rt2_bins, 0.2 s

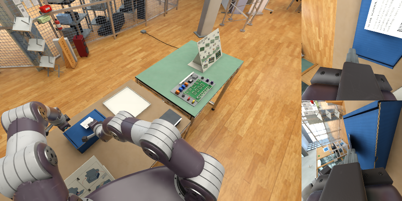R 556 210 130, 71 49 -50, -41 -29 -86, 0. L 584 360 135, 30 16 -94, -79 -52 -34, 0. Base. Camera 18 -20 911, 61 -19 -77, -29 -96 0

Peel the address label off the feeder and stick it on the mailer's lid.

0 124 126 114 128 128 128 251 128 128 128 128 128 128 254 128 128 128
